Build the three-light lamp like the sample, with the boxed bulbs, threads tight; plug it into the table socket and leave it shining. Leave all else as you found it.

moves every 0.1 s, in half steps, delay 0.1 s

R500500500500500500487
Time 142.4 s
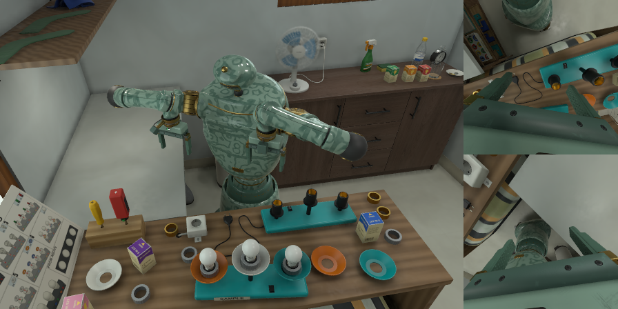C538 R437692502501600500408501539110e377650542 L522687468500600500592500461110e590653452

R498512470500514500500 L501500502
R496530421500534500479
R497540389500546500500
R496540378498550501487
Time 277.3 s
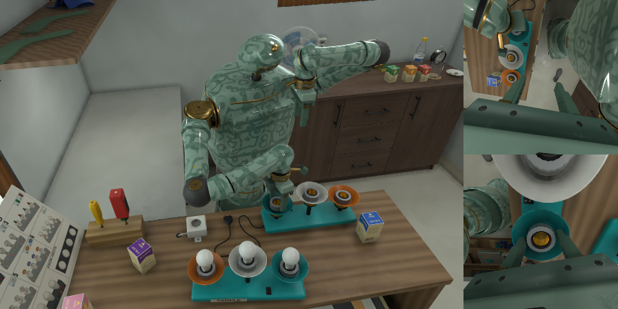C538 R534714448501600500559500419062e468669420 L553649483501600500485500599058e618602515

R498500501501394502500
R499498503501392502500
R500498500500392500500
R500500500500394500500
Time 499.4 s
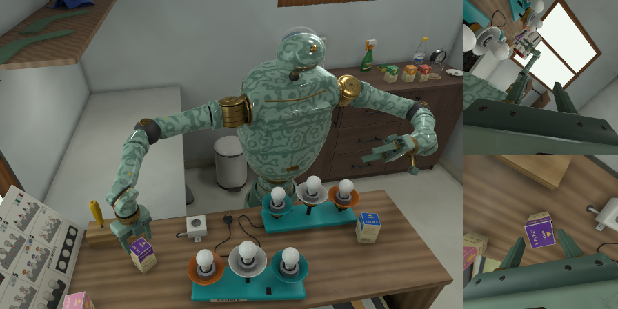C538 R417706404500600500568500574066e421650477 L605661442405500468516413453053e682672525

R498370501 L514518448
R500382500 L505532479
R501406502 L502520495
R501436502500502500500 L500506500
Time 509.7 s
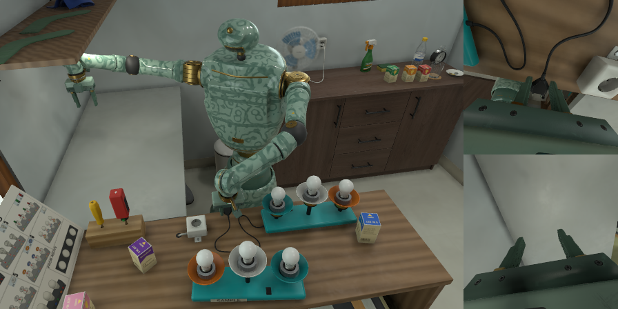C538 R326674569500600500599500515066e373646617 L488727454496597524401500484034e550655479

L501420502
L501442502
L501470502
L501490502
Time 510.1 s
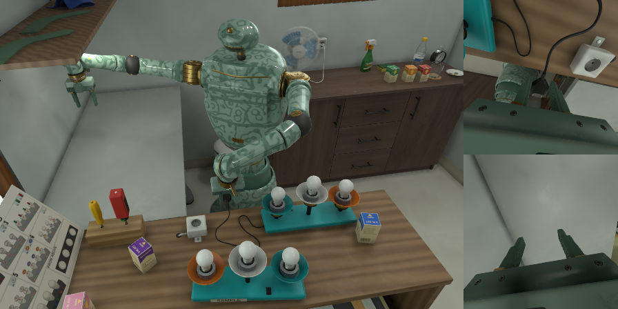C538 R326674569500600500599500515066e373646617 L488714454496597526401500484034e551648478

hold
hold
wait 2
R500504500 L500506500
R500520500e498522496 L500520500e499516494
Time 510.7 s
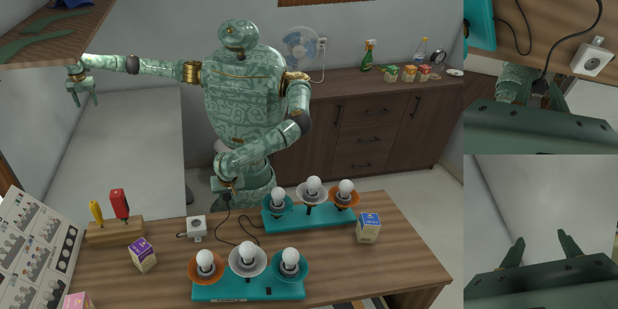C538 R326674569500600500599500515066e373646617 L488714454496597526401500484034e551648478

R502538499e497544495 L500538500e503534487
R501548497502500499500e497552495 L502548499502500499500e507546483
R499544498e497546499 L501542497e507544483
R502534504e498540501 L501532502e510538484
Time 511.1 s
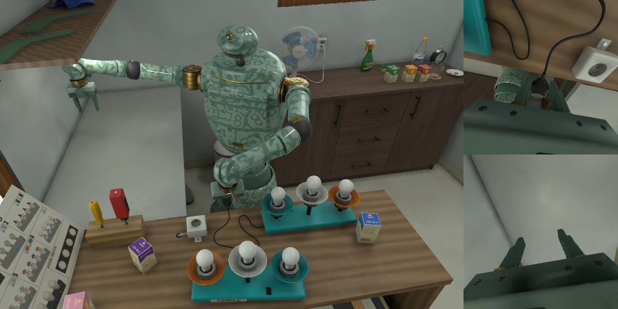C538 R326683568500600501599500515066e372656617 L488723454496596526401500484034e552657475

R503520505498500501500e500526504 L502518504e510524488
R502504504e502508504 L501502502
Re501498502
hold
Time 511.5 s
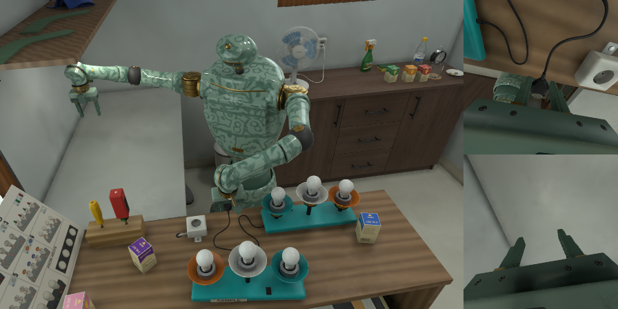C538 R326686569500600500599500515066e372659617 L488726454496596526401500484034e553659474

hold
hold
hold
L501498502498500501500
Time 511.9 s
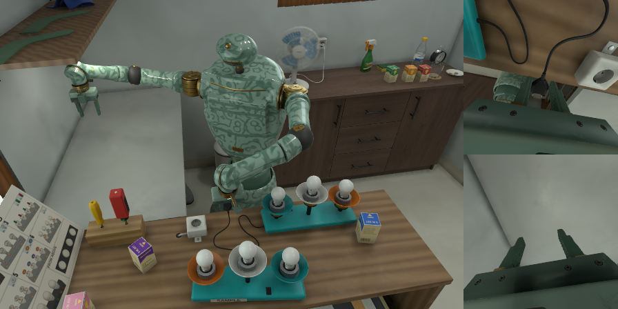C538 R326687569500600500599500515066e372659617 L488726454496596526401500484034e553660474

L495496498488500499500
L482494491470498495500
L473490487456498493500
L470484486451500491500
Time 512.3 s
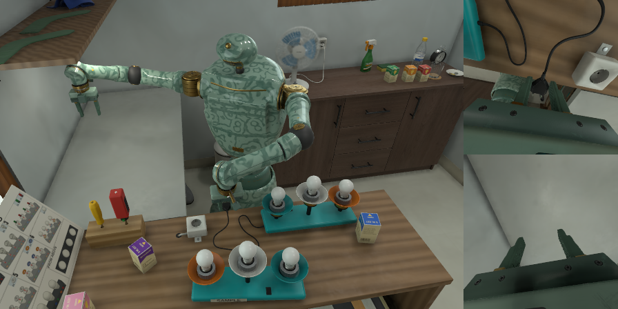C538 R326687569500600500599500515066e372659617 L485726452498599511401500484034e552656474

L470482486451500491500
L470480486451498491500
L472480485451498491500
L472478485451500491500
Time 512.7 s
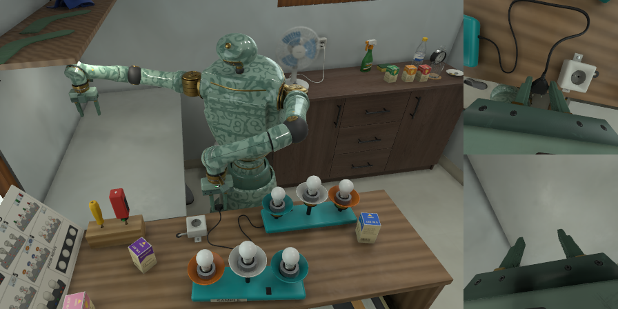C538 R326687569500600500599500515066e372659617 L478722449504596474401500483034e545649476

L472476485451500491500
L472476485451500491500
L470474486451500491500
L471474488451498491500
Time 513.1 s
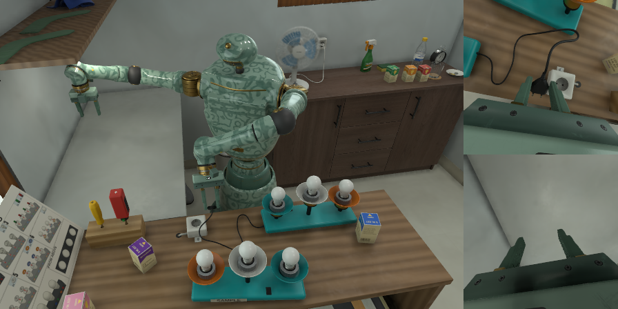C538 R326687569500600500599500515066e372659617 L471716445510580441401500484034e532644481

L470476489449498492500
L470478489451500491500
L470484489451500491500
L472496489451498491500
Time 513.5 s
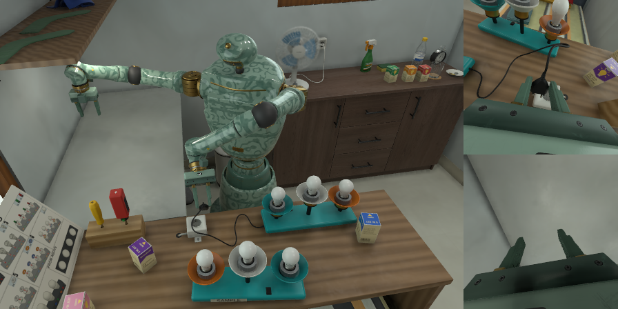C538 R326687569500600500599500515066e372659617 L464711443514552416401500483034e517644489

L480510492456498493500
L490520498470500495500
L498520501485500497500
L503512501
